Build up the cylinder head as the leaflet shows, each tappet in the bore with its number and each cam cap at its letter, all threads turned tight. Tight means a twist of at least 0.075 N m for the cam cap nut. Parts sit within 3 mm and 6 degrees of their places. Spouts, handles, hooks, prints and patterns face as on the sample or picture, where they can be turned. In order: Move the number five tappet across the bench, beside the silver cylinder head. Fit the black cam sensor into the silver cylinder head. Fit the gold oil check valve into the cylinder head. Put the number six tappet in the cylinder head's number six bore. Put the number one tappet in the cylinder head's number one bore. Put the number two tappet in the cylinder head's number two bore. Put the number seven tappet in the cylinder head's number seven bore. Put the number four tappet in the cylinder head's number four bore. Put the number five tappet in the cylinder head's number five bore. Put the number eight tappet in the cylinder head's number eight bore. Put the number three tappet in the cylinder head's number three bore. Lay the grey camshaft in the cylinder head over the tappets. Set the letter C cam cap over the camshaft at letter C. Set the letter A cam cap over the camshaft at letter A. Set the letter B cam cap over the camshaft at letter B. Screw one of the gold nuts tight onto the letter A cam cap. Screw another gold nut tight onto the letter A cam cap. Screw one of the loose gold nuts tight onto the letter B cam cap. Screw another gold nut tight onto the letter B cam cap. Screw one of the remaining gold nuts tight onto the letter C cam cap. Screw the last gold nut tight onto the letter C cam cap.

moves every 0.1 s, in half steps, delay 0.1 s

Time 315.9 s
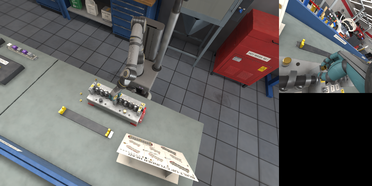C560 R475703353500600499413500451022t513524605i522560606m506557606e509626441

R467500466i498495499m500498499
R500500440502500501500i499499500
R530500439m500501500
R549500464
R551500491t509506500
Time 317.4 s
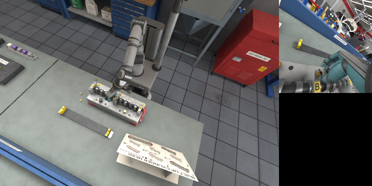C560 R473704347500600500413500451024t506518605i520555605m505555606e510625431

R526500535
R497498561t501501500
R465500559e484504557
R448502544m499493498
R451502505m500493498
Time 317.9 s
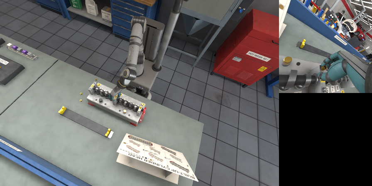C560 R475704353500600500413499451022t513524605i521560606m505558606e508626441

R468500465i499495499m500498499
R501500438i500499500
R530500439
R548500465
R553500492t510506500
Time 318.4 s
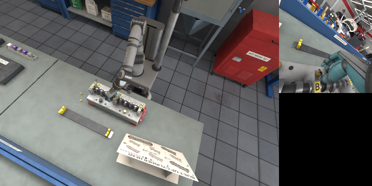C560 R473704347500600500413500451024t506518605i520555606m505554605e510625432

R527502535
R497498561t501502500
R465500559t499500500
R445502545
R451502505m499493498
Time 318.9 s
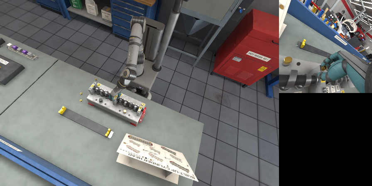C560 R475704353500600500413499451022t513524605i522560607m506557606e508626441

R468500465i499496499m500498500
R501500438
R530500439
R549500464m500501500
R553500492t511505500
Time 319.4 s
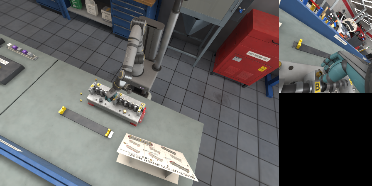C560 R471704348500600501413500451022t504519604i520554605m505554605e509625433

R528502534t506505499
R497498561t502502500
R467498560t499500500
R445502545m499493498
R450502507m499492498
